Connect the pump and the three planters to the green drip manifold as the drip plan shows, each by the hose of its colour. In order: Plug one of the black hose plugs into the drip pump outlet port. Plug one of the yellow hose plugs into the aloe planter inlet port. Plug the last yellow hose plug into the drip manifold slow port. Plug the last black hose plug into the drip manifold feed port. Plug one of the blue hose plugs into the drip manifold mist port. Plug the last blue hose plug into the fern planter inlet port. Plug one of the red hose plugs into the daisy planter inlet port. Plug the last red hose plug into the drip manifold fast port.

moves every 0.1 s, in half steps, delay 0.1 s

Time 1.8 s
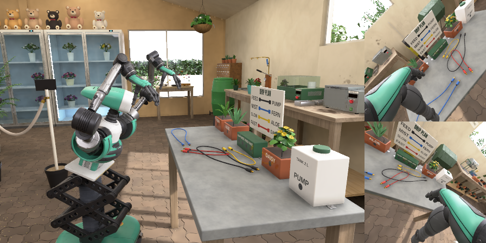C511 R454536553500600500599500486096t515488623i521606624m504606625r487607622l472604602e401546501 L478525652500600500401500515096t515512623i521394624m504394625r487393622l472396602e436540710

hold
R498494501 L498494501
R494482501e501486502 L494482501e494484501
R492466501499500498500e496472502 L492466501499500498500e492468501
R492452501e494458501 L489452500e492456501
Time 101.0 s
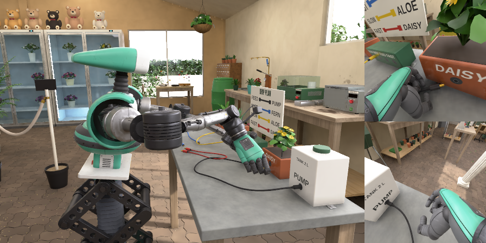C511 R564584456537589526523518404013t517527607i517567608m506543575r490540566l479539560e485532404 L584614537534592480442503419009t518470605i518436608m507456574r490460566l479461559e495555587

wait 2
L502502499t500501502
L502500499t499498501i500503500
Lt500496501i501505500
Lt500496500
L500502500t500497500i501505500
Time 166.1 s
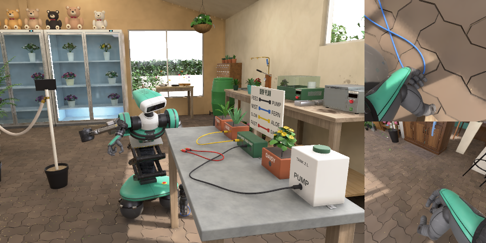C511 R386639661533589469412518457013t517527607i517567608m506543575r490540566l479539560e316615714 L499811762499570428499428430055t515492625i521418626m504425625r488426622l472396602e496677795

Lt500496500i500505500m500505500r500505500
Lt500496500i500505500m500505500r500505500
Lt500496500i500505500m500505500r500505500
Lt500496500i500506500m500505500r500505500
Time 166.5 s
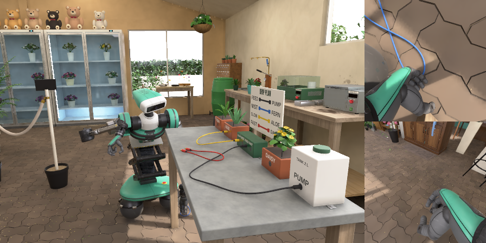C511 R386639661533589469412518457013t517527607i517567608m506543575r490540566l479539560e316615714 L499811762499570428499428430044t515487625i521425626m504432625r488432622l472395602e496677795

Lt500496500i500506500m500505500r500505500
Lt500496500i500506500m500505500r500505500
Lt500496500i500506500m500505500r500505500
Lt500495500i500506500m500505500r500505500
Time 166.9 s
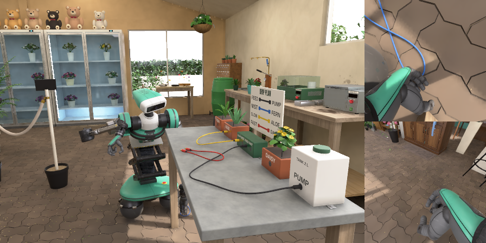C511 R386639661533589469412518457013t517527607i517567608m506543575r490540566l479539560e316615714 L499811762499570428499428430030t515482625i521434626m504439625r488440622l472395602e496677795

Lt500495500i500506500m500505500r500505500
Lt500495500i500506500m500505500r500505500
Lt500495500i500506500m500505500r500505500
Lt500495500i500506500m500505500r500505500
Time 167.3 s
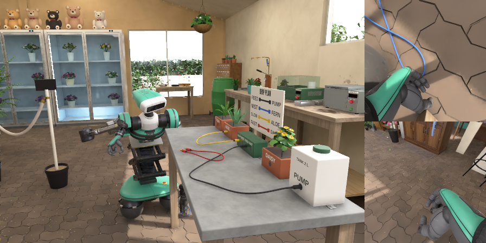C511 R386639661533589469412518457013t517527607i517567608m506543575r490540566l479539560e316615714 L499811762499570428499428430019t515476625i521440626m504444626r488445622l472395602e496677795

Lt500495500i500506500m500505500
Lt500495500i500507500
Lt500495500
Lt500495500i500504499
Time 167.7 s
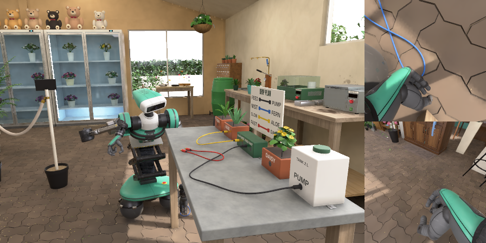C511 R386639661533589469412518457013t517527607i517567608m506543575r490540566l479539560e316615714 L499811762499570428499428430007t516470625i521448626m504449626r488449622l472395602e496677795

Lt499495500
L497494508t499495500
L498482512t500495500e519494555
L507474512497498497500t500495500e512492580
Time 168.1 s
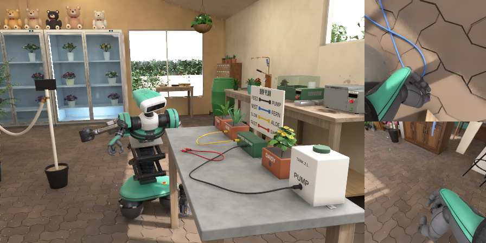C511 R386639661533589469412518457013t517527607i517567608m506543575r490540566l479539560e316615714 L498809763498570429500429430000t515464625i521450625m504449626r488449622l472394601e498677800

L513468505496498495500t500495500e487494586
L512470508496498495500t500495500e459498583
L515470509496498495500t501493498i500503499m500502499l500501501e435500571
L514472512496498495500t502481492i499511496m500505497l500502501e415502556
